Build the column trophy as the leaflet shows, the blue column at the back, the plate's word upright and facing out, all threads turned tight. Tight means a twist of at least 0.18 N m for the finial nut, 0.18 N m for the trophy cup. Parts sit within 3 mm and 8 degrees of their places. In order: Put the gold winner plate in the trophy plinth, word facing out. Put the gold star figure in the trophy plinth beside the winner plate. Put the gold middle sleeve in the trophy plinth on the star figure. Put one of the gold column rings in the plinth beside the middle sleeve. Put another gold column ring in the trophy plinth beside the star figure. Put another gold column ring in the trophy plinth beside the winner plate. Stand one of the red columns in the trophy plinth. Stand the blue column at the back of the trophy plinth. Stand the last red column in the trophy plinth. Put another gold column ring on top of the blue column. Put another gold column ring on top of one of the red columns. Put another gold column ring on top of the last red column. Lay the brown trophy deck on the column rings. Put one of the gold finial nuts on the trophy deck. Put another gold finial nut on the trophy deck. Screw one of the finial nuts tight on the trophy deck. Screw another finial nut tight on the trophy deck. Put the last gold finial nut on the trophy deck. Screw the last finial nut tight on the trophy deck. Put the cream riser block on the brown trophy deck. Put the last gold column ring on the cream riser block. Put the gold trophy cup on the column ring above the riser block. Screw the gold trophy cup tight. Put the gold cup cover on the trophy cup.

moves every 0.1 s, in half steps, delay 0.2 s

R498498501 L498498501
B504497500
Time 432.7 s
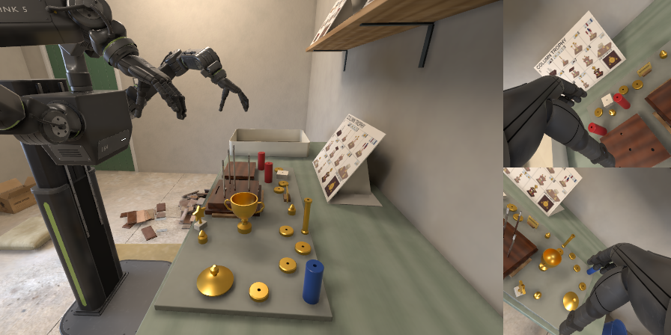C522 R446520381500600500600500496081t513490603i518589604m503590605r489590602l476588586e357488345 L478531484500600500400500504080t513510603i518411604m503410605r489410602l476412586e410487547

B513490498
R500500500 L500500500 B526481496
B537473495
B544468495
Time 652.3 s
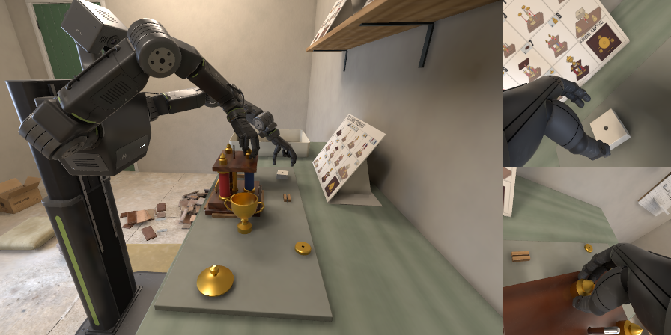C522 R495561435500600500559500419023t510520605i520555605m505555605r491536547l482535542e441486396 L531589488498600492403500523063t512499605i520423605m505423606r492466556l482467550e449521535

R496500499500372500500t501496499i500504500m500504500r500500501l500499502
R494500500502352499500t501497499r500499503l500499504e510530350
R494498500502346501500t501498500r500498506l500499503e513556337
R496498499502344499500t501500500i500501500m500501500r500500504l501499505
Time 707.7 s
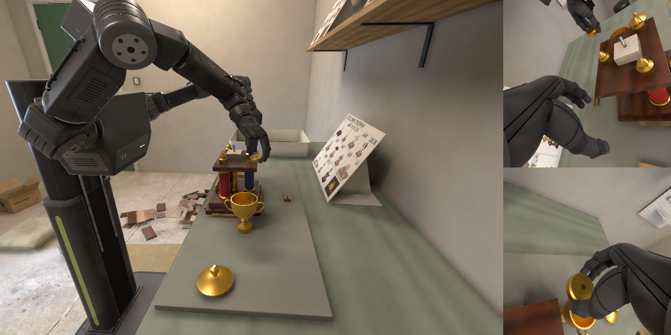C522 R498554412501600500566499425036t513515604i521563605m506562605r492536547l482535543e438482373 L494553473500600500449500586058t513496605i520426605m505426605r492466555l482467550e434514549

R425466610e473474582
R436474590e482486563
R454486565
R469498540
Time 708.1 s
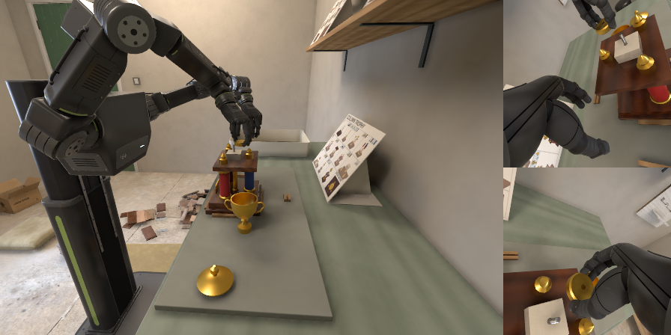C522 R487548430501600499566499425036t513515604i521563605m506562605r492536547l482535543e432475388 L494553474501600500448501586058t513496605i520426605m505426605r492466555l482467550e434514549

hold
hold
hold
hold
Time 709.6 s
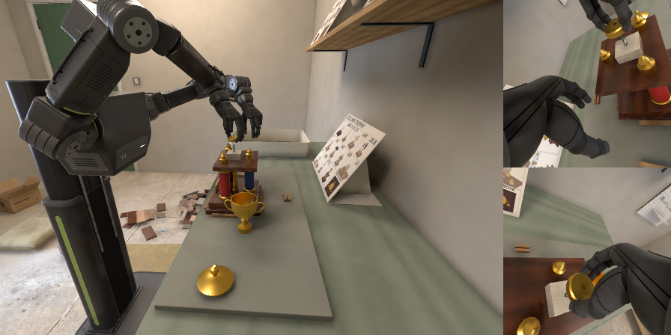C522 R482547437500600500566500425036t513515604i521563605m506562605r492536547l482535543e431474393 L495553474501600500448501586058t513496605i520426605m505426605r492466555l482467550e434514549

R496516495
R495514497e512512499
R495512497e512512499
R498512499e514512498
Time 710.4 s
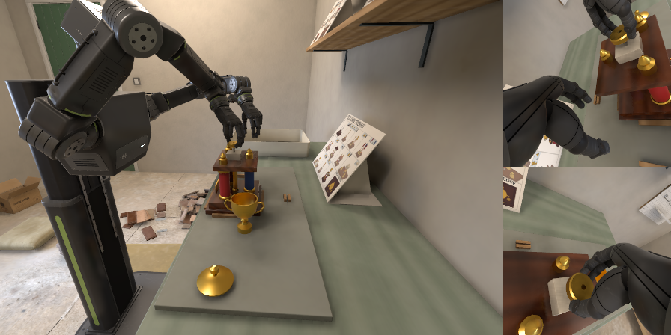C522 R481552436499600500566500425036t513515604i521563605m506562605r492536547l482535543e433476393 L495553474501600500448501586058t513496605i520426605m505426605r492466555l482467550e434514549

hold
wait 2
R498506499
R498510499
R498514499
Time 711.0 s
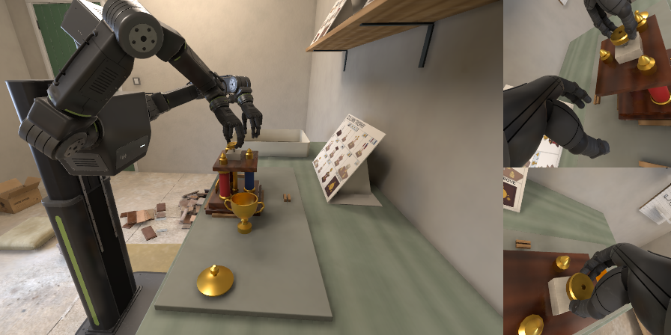C522 R481552436499600500566500425036t513515604i521563605m506562605r492536547l482535543e433477393 L495553474501600500448501586058t513496605i520426605m505426605r492466555l482467550e434514549

R498514499e515514500
R498514499
R498514499
R499512498
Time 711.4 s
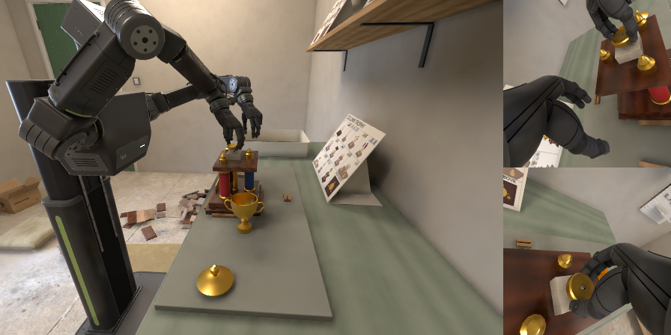C522 R481554436499600500566500425036t513515604i521563605m506562605r492536547l482535543e434477393 L495553474501600500448501586058t513496605i520426605m505426605r492466555l482467550e434514549

R498510499t502510499i499495500m500496499
R498506499500502500500t501503500i500498500m500499500
Rt500499500i500501500m500501500
Rt499499500m500501500
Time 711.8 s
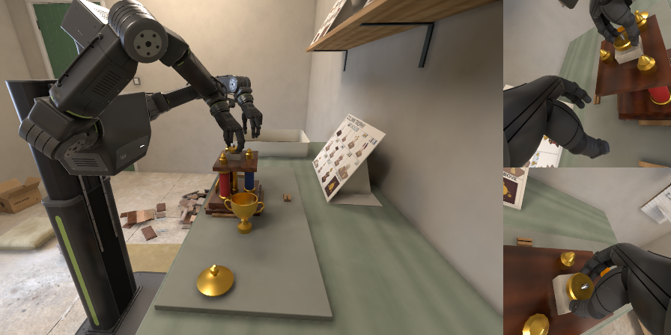C522 R482556436499600500566500425036t513515604i520563606m506562605r492536547l482535543e436479393 L495553474501600500448501586058t513496605i520426605m505426605r492466555l482467550e434514549

Rt499499500i500502500m500502500
Rt500498500i500503500m500503500
Rt500495500i500506500m500507500r500499501l500500501
Rt500494500i500509500m500508500r500498503l501498502
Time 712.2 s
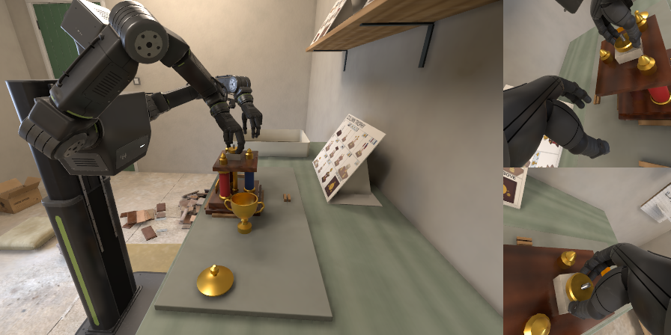C522 R481557436499600500566500425040t513512605i521564606m506564605r492536547l482535543e436479393 L495553474501600500448501586058t513496605i520426605m505426605r492466555l482467550e434514549

Ri499505500r500499505l500499504
Rl500499503
R497498497r500500502
R497486497500498500500r500500502l500500501
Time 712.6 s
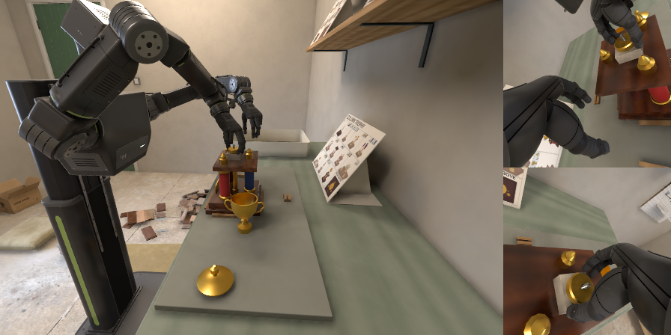C522 R481557436499600500566500425053t513507605i520572606m506572605r492534550l482533545e436479393 L495553474501600500448501586058t513496605i520426605m505426605r492466555l482467550e434514549

R499474496500494500500l500500501
R504462491500482500500r500500502l500500501
R509458481500468500500r500500502l500500501e494492450
R517460470500456500500l501500501
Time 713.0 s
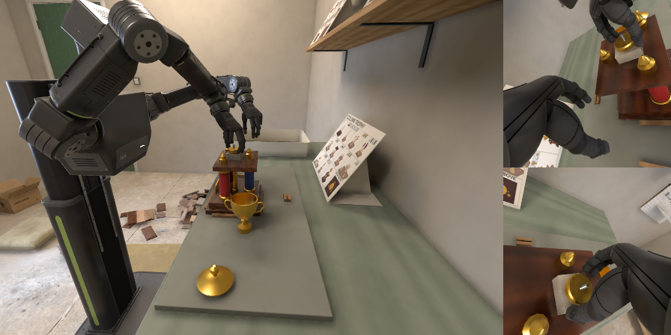C522 R481555436499600499566500425054t513506605i520572606m506573605r492534553l482533547e435479392 L495553474501600500448501586058t513496605i520426605m505426605r492466555l482467550e434514549

R523464463499450498500r500500502l501500501
R526470458499446498500r500500501l500500501
R527476455501446498500l500500501
R529480455502446499500
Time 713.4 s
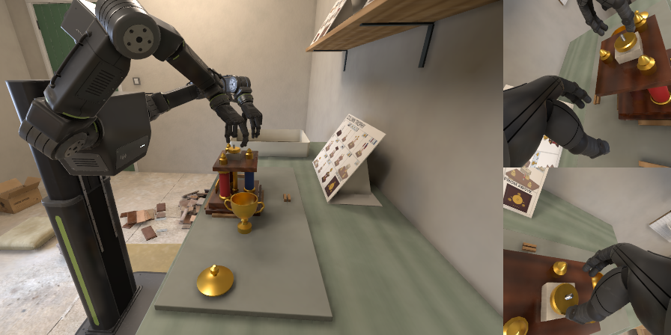C522 R484549433499600499580500439054t513506605i520572606m506573605r492534555l482533549e434477384 L495553474501600500448501586058t513496605i520426605m505426605r492466555l482467550e434514549

R530482452502446499500m500499500
R530484450500448500500
R530486450499448498500e490522420 L497498497
R530488450499448498500e491526422 L496490495
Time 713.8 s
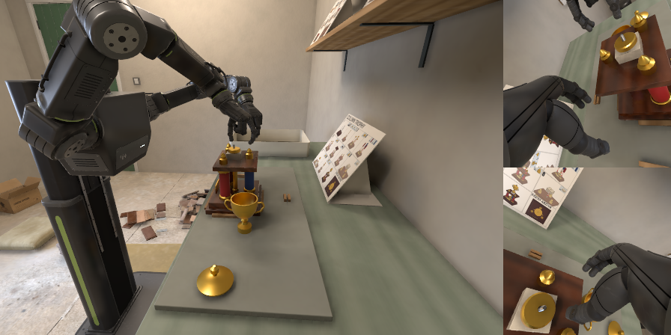C522 R489546427499600500594501465054t513506605i520572606m506573605r492534555l482533550e433478370 L495553474501600500448501586058t513496605i520426605m505426605r492466555l482467550e434514549

R530488452499446498500e491530424 L496484487t500503500i500497500m500497500
R532490450502446499500e492536425 L495482468t500508500i500491500m500491500
R532490450502446499500 L495486443t500513499i500487499m500486500
R532490450502448499500 L494492410t500511498i500489498e544470448
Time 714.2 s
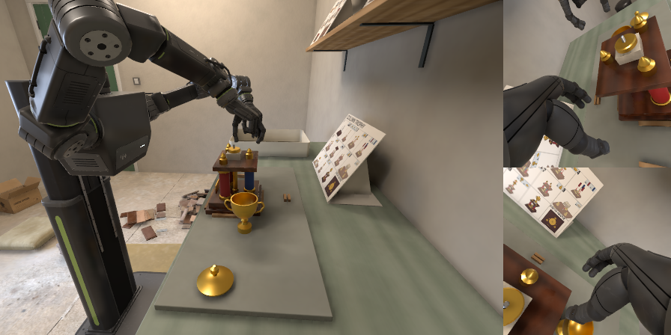C522 R494544418500600499600500496054t513506605i520572606m506572605r492534555l482533550e431483355 L495552473501600500448501585061t513498605i520424605m505424605r492466555l482467550e434513548

R532488450502448499500 L493496384t500506499i500494499m500494500e555466431
R532486450501448498500 L492500367e561462414
R532486450499446498500 L490502358t500501500m500499500e564468403
R532486452499446498500 L489504356500500500500e562468394
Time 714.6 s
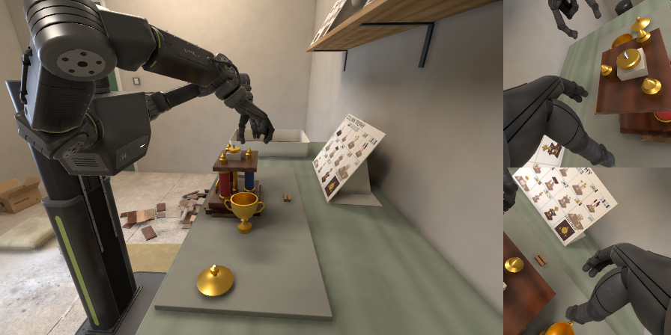C522 R499543412499600500598501521054t513506605i520572606m506572605r492534555l482533550e430488347 L494550462501600500448500586080t513510603i520411604m505411605r492466555l482467550e439510543

R530484452499446498500 L488504354e558472386
R531484454502446499500 L488506354e552476382
R529484455502448499500 L488506354498500501500e547482377
R526488460502454499500 L488508354e541486372
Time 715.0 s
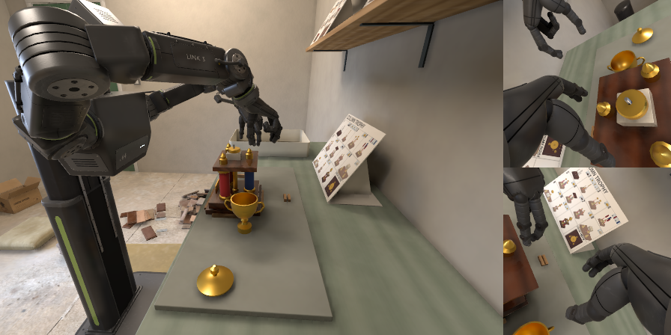C522 R504541405500600500588500548054t513506605i520572606m506572605r492534555l482533550e431495340 L493551440500600501448499585080t513511603i520411604m505411605r492466555l482467550e449505527

R520490467501462498500 L491508355e534492368
R513494480499476498500 L490514358
L489520364
L491532384
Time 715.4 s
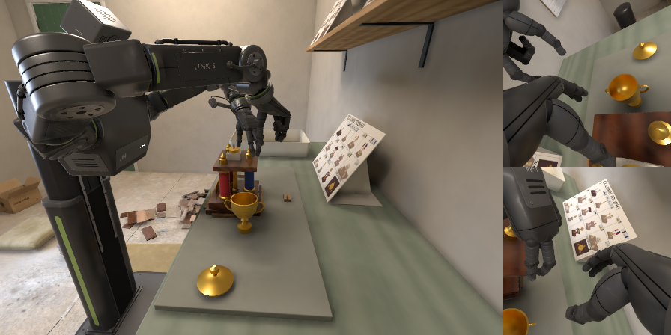C522 R509539398500600501573500568054t513506605i520572606m506572605r492534555l482533550e433502338 L492552418499600501448499586080t513511603i520411604m505411605r492466555l482467550e456501508

R498498501500498500500 L491542409
L495562437e510528433
L495574460
L496572478
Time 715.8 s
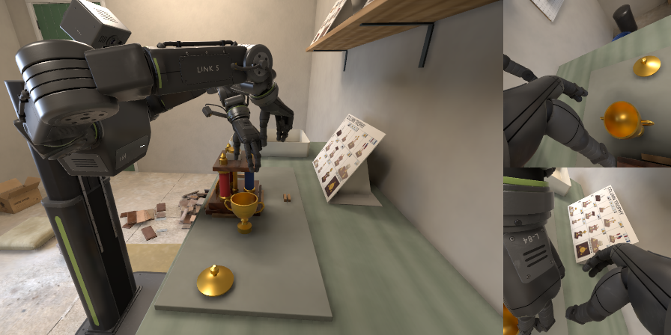C522 R510538397500600500569500572054t513506605i520572606m506572605r492534555l482533550e433503338 L491556398499600501448499586080t513511603i520411604m505411605r492466555l482467550e459504490

L497558490
L498534499
R497498503
hold
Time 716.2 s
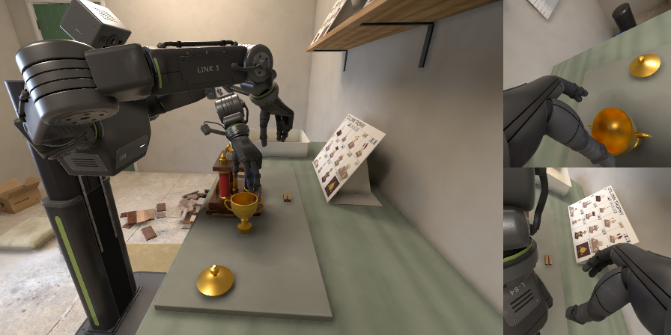C522 R510538397500600501569500572054t513506605i520572606m506572605r492534555l482533550e433503338 L491567393500600500448500586080t513511603i520411604m505411605r492466555l482467550e460508484

hold
hold
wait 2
R497498505 L499498504
R498498507 L500498506
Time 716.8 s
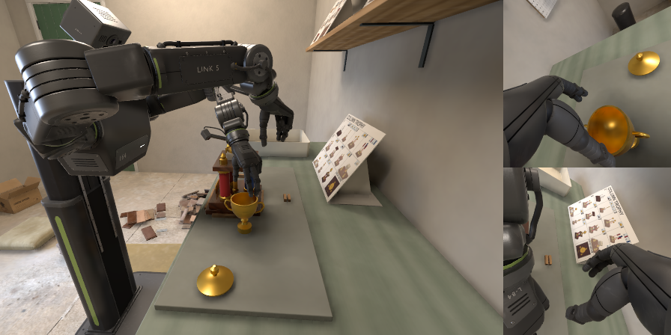C522 R510538397500600501569499572054t513506605i520572606m506572605r492534555l482533550e433503338 L491569393500600500448500586080t513511603i520411604m505411605r492466555l482467550e460509484

hold
hold
hold
hold
L497520503500498500500
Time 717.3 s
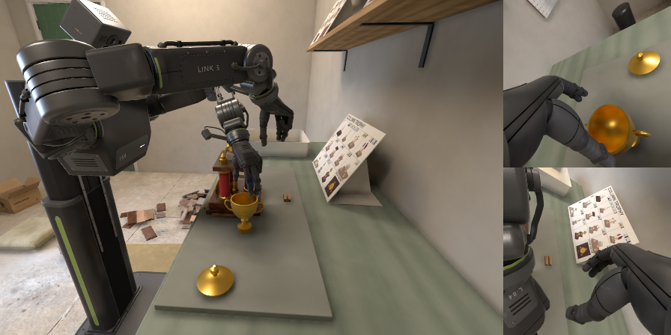C522 R510538397500600501569500572054t513506605i520572606m506572605r492534555l482533550e434503338 L491569393500600500448500586080t513511603i520411604m505411605r492466555l482467550e460509484

L495542504
L495560504
L497564503t500498501i500503501m500503500e506528490
L497552503t500495501i500505501m500505500
L497536503t500496501m500505500
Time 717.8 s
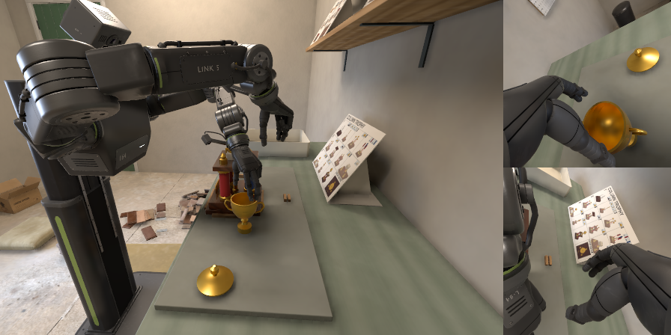C522 R510538397500600501569499572054t513506605i520572606m506572605r492534555l482533550e434503338 L491574393500600500447500585080t513511603i520411604m505411605r492466555l482467550e461511484

Lt500495500i500505500m500505500
Lt500494500i500505500m500505500
Li500505500m500505500
Lt500498500i500501500m500501500
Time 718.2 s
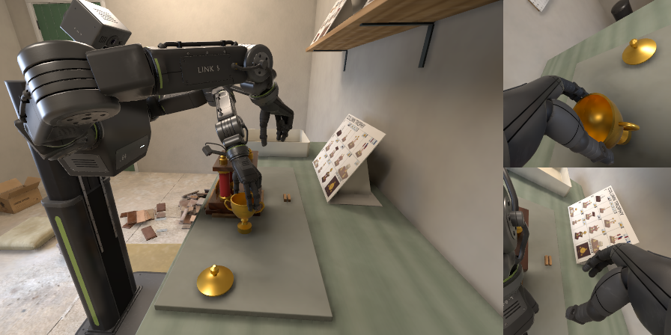C522 R510538397500600501569499572054t513506605i520572606m506572605r492534555l482533550e433503338 L491581393500600500448500585076t513505604i520417605m505416605r492466555l482467550e461513483

Lt500490502i500504501m500504501l500500499
Lt500482501i500508501m500508500r500500498l500500498
Lt501476501i499512502m500512500
Lt501477500i499512501r500500497l501500498
Li499513501m500512499l501500498
Lr500500498
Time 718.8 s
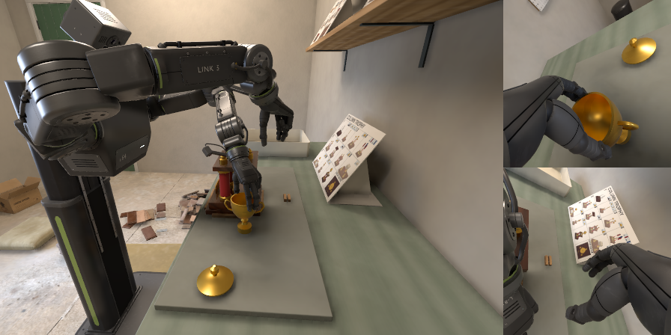C522 R510538397500600501569499572054t513506605i520572606m506572605r492534555l482533550e434503338 L491581394500600500447500585069t513501605i520419605m505419605r492466553l482467548e461514483

L499498502r500500498l500500498
L497488503
L495472504t501477500r500500498l500500498
L490444507
L483416513
L475390522500496500500r500499498l500499499e483440530
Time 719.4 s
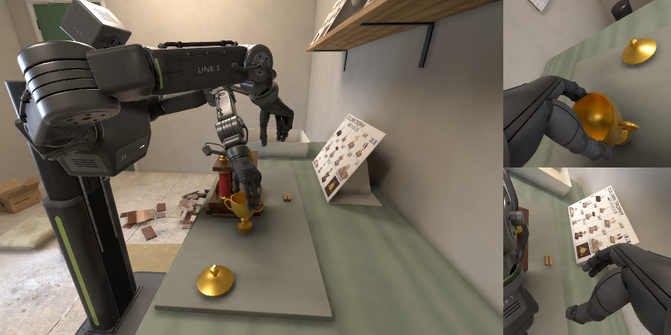C522 R510538397500600501569500572054t513506605i520572606m506572605r492534555l482533550e434503338 L491580394500600500447500585069t513501605i520419605m505419605r492467550l482467545e461513483

L469374529500492500500e475426538
L465364539500488500500e471422543
L465362545500486500500e466424549
L468366557500484500500e464430556
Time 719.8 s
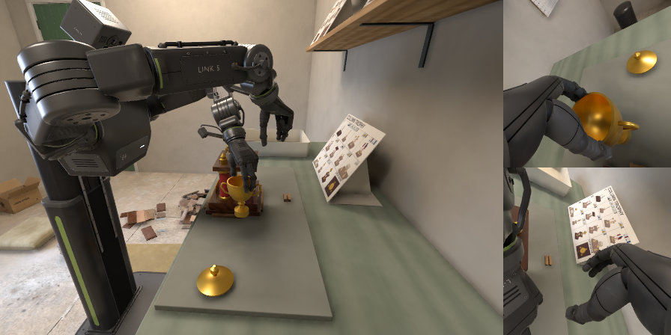C522 R510538397500600501569499572054t513506605i520572606m506572605r492534555l482533550e433503338 L488566396500600500446500584069t513501605i520419605m505419605r492466548l482466544e459505487

L473370566500484500500e461436561
L479378581500484500500e460446571
L487388595501484502500e458456580
L493402610501482502500
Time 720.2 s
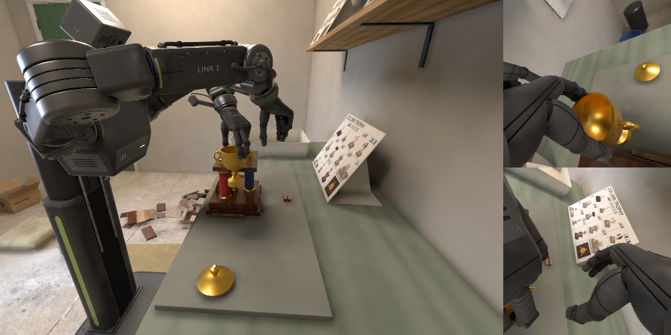C522 R510538397500600501569499572054t513506605i520572606m506572605r492534555l482533550e434503338 L483546403500600500439500580069t513501605i520419605m505419605r492466548l482466544e453493496

L496418621501482502500
L497438623500484500500
L495460618500486500500
L494478597e467506576
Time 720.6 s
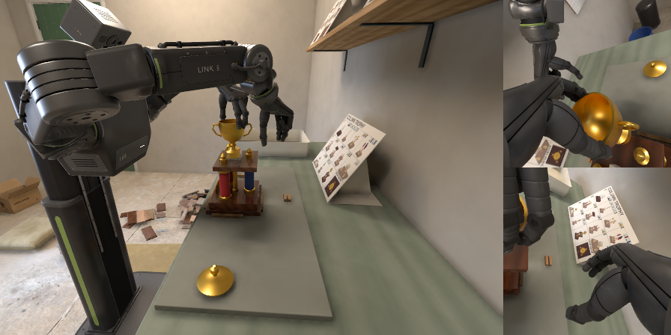C522 R510538397500600501569499572054t513506605i520572606m506572605r492534555l482533550e434503338 L482530419500600500432500574069t513501605i520419605m505419605r492466548l482466544e447487509

L493492571502492501500
L493498541
L495500520
hold
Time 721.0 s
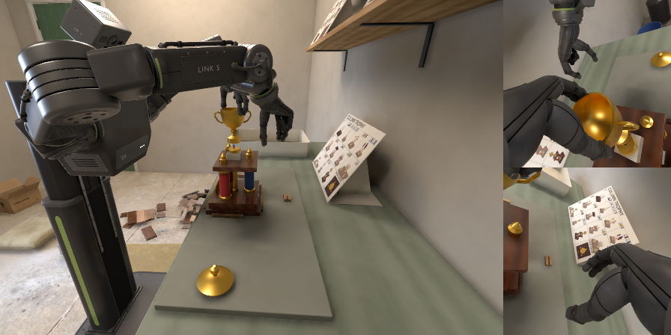C522 R510538397500600500569500572054t513506605i520572606m506572605r492534555l482533550e434503338 L482525434500600499428501569069t513501605i520419605m505419605r492466548l482466544e441488523

L499498502500500500500
hold
hold
L499504502498502501500
L499512502496502501500
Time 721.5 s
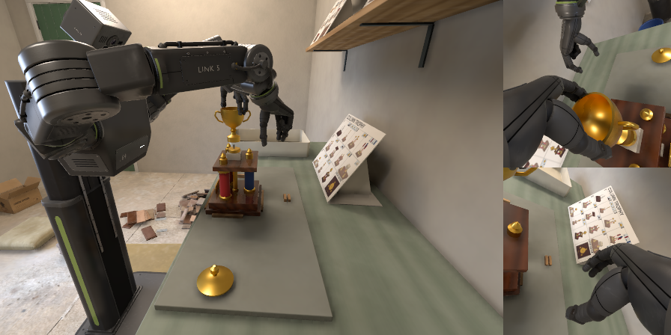C522 R510538397500600501569500572054t513506605i520572606m506572605r492534555l482533550e434503338 L481525437500600500427500569069t513501605i520419605m505419605r492466548l482466544e440488524

L499514502
L499514502
L498510501
L498508501
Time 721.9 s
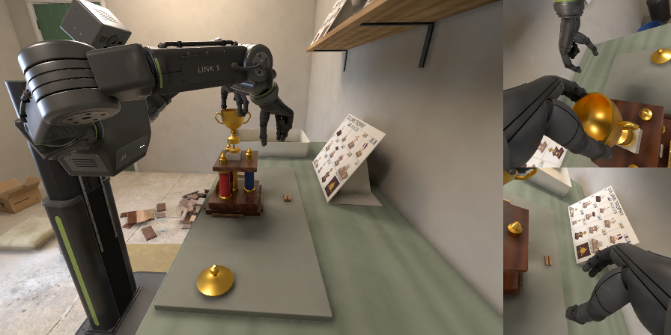C522 R510538397500600501569500572054t513506605i520572606m506572605r492534555l482533550e434503338 L481527437499600499428500569069t513501605i520419605m505419605r492466548l482466544e440489525

L498508501
L498508501
L498510501
L498510501
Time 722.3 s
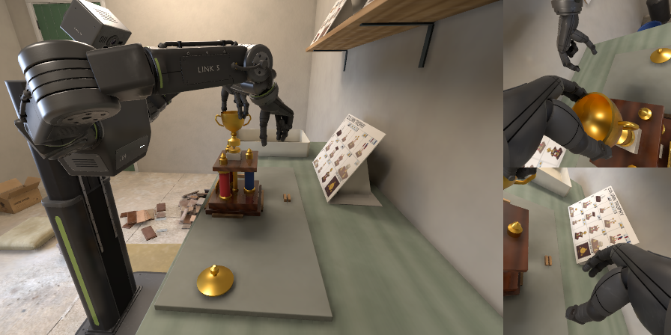C522 R510538397500600501569500572054t513506605i520572606m506572605r492534555l482533550e434503338 L482529437499600498428501569069t513501605i520419605m505419605r492466548l482466544e441490526

hold
hold
hold
hold
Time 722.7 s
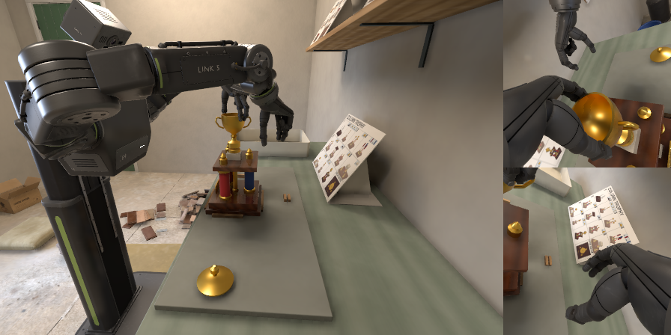C522 R510538397500600500569500572054t513506605i520572606m506572605r492534555l482533550e434503338 L482530437499600498428501569069t513501605i520420605m505419605r492466548l482466544e441490526

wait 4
L496500499
hold
hold
L498498501
hold
hold
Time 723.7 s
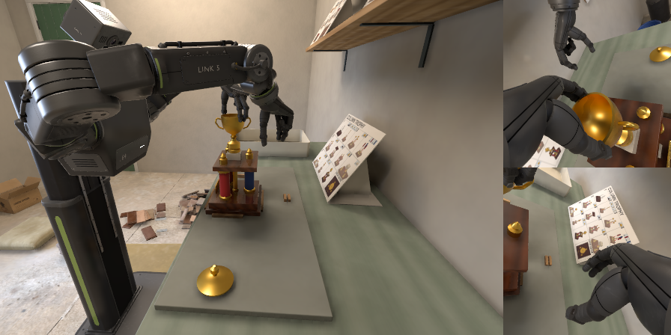C522 R510538397500600500569500572054t513506605i520572606m506572605r492534555l482533550e434503338 L482531437499600499428500569069t513501605i520420605m505419605r492466548l482466544e441490526

L498498501501500498500
L498500499501506498500
L498502499503544497500
L498500499502590499500
L498500501502626499500e552584500
L500500500500646500500
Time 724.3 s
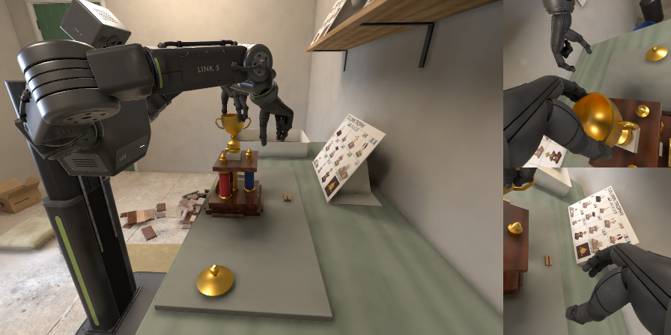C522 R510538397500600500569500572054t513506605i520572606m506572605r492534555l482533550e434503338 L481531437500600500435500576069t513501605i520420605m505419605r492466548l482466544e442491526

L498500501498652499500t501478500i498513501m501512500r500499499l500499499e563576451
L498500499496650501500e554544431
L498500499496612501500e533512439
L498500499498568501500t500483500i499510501m501509500
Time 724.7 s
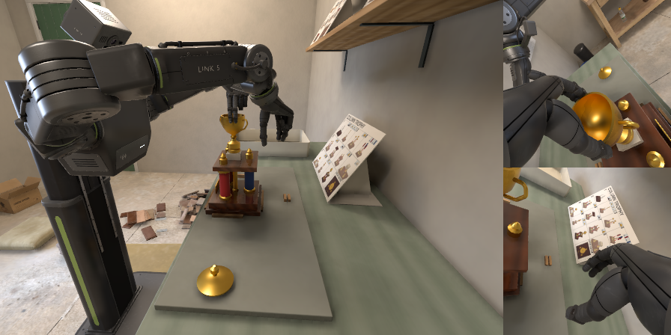C522 R510538397500600500569500572054t513506605i520572606m506572605r492534555l482533550e434503338 L482531437501600501504499600069t514501605i520419605m505419605r492465547l482465543e450503524

Lt500494501i500503501m500503500
L496500501500512500500t499500500i500499500m500499500
Lt500501500i500498500m500498500
Li500498500m500498500
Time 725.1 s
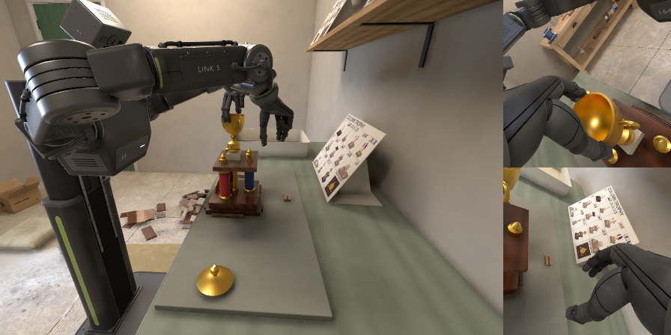C522 R510538397500600500569500572054t513506605i520572606m506572605r492534555l482533550e434503338 L482531437500600500541500591071t514503604i520419605m505419605r492465547l482465543e454505517

Lt500501501i500497500m500497500
Lt500505500i500495500m500494500r500500501l500500501
Lt499507498i500495499m500493500r500501503l501502502
Lt499506498r500501506l500502505
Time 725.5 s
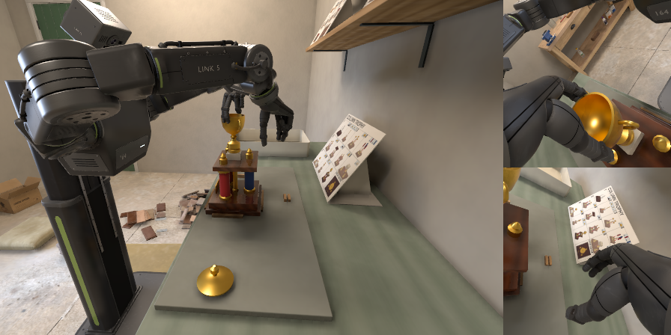C522 R510538397500600500569500572054t513506605i520572606m506572605r492534555l482533550e434503338 L482531437500600500542500591079t514506605i520414605m505415605r492465547l482465543e454505517

Lt499503499l500501503
hold
L498492501r500500502l500500501
L498480501
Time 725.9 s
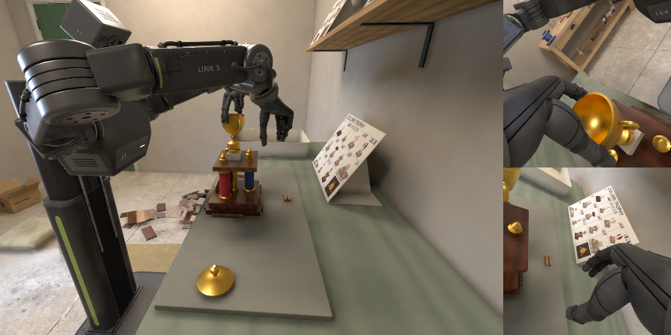C522 R510538397500600501569500572054t513506605i520572606m506572605r492534555l482533550e434503338 L482531437500600500542500591080t513512603i520411604m505410605r492466553l482467547e454505517

L495470504502492499500t500499500r500500502l500500501e493480496
L491462507502478499500l501500503e484470509
L485464513504466499500
L480468518504456499500
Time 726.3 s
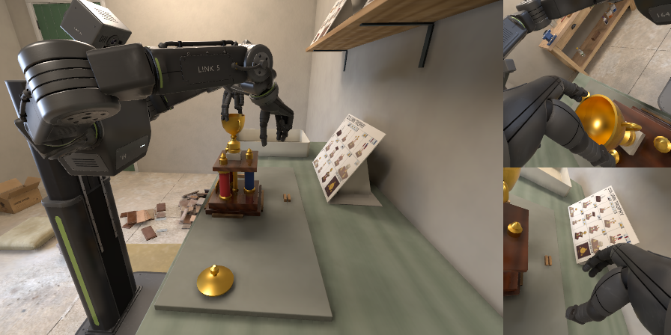C522 R510538397500600501569500572054t513506605i520572606m506572605r492534555l482533550e434503338 L482528437500600500541500591080t513511603i520411604m505410605r492466555l482467548e454504516

L475478523506452498500
L472484526506450498500
L471492529506450498500
L471494529506450498500e456472543
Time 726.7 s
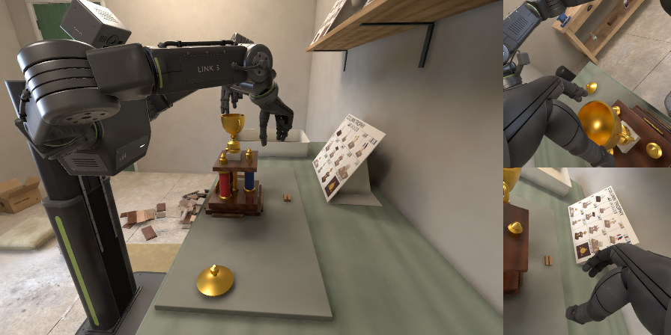C522 R510538397500600501569500572054t513506605i520572606m506572605r492534555l482533550e434503338 L479524439501600503519497598080t513510603i520411604m505410605r492466555l482467550e450499521

L469498529506450500500e455470539
L468498528506450500500
L469500529506448500500
L471500529504448501500
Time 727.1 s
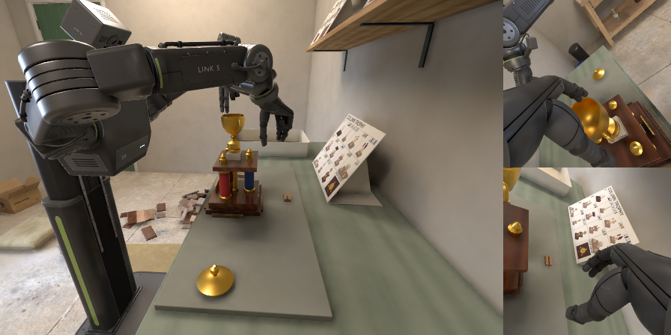C522 R510538397500600501569500572054t513506605i520572606m506572605r492534555l482533550e434503338 L475523444500600506492494600080t513510603i520411604m505410605r492466555l483467550e443494528

L471500529505448503500
L471498529505450503500
L471498529507450502500e457472518
L471496529507450502500e456470514
